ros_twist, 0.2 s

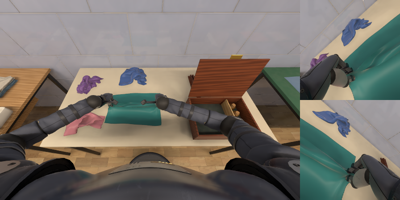R 503 -53 49, 0 0 -100, 100 -2 0, 0, tips 14 38 124, 22 48 125, 3 49 124, -13 47 122, -28 49 109. L 508 272 48, 0 0 -100, -100 2 0, 0, tips 15 -36 125, 21 -51 126, 2 -51 125, -13 -48 122, -27 -49 109. Base. Head 0 57. Camera 119 0 707, 54 0 -84, 0 -100 0

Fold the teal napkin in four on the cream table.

right_twist: {linear: {x: 0.055, y: -0.004, z: 0.103}, angular: {x: 0.00, y: -0.01, z: 0.02}}
right_gripper: {position: 0.000}
right_thumb: {thumb_x: 0.000, thumb_y: 0.000, thumb_z: 0.000}
right_index: {index_x: 0.000, index_y: 0.000, index_z: 0.000}
right_middle: {middle_x: 0.000, middle_y: 0.000, middle_z: 0.000}
right_ring: {ring_x: 0.000, ring_y: 0.000, ring_z: 0.000}
right_little: {little_x: 0.000, little_y: 0.000, little_z: 0.000}
left_twist: {linear: {x: 0.043, y: 0.004, z: 0.101}, angular: {x: 0.00, y: 0.00, z: 0.02}}
left_gripper: {position: 0.000}
left_thumb: {thumb_x: 0.000, thumb_y: 0.000, thumb_z: 0.000}
left_index: {index_x: 0.000, index_y: 0.000, index_z: 0.000}
left_middle: {middle_x: 0.000, middle_y: 0.000, middle_z: 0.000}
left_ring: {ring_x: 0.000, ring_y: 0.000, ring_z: 0.000}
left_little: {little_x: 0.000, little_y: 0.000, little_z: 0.000}
cmd_vel: {linear: {x: 0.000, y: 0.000}, angular: {z: 0.00}}
head: {pan: 0.00, tilt: 0.00}
